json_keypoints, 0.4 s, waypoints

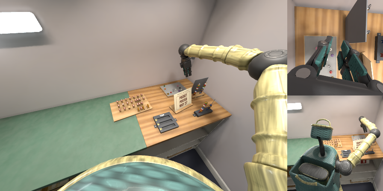R 972 -284 212, 8 -40 -91, -98 -22 1, 24. Base. Camera 132 11 669, 73 10 -68, 14 -99 0
{"arm": {"points": [962.2, -236.4, 321.3, 993.7, -279.2, 211.4, 950.4, -288.9, 211.7]}, "base": [0.0, 0.0, 0.000]}

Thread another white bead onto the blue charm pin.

{"arm": {"points": [978.4, -239.3, 160.6, 986.3, -292.5, 51.1, 943.6, -280.4, 51.1]}}
